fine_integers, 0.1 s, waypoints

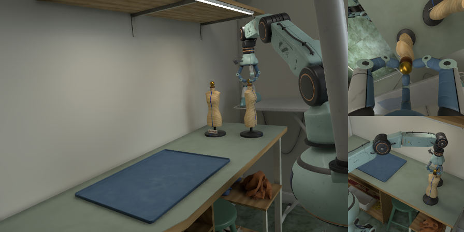R 390 -520 292, 0 0 -100, 53 -85 0, 32, tips 0 -24 133, 21 12 133, -21 12 132. Base. Camera -126 884 419, 58 -79 -19, -81 -58 -9
39044,-51968,29225,-30180,-8679,54,3212,0,-2438,13266,2080,1200,13257,-2054,1200,13217,0,0,0

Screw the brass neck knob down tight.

39014,-51975,29130,-27187,-15558,23,3152,0,-2314,13160,2106,1168,13250,-2068,1199,13210,-29,3,0
